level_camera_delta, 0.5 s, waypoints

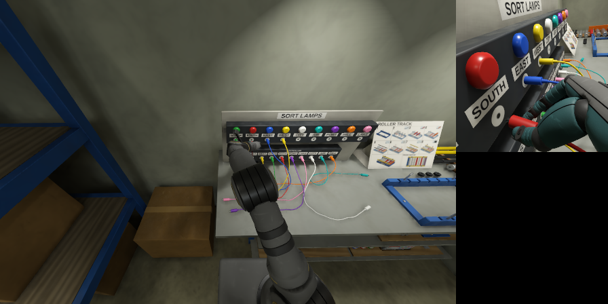R 130 514 643, -2 60 80, 100 0 2, 4, tips 15 27 105, 13 50 106, 6 38 52. Base. Head 0 42. Camera 740, 0 66 75, 100 0 0

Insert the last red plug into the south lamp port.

R501500502500500500496t501509498i501491497m500500500 B500500500
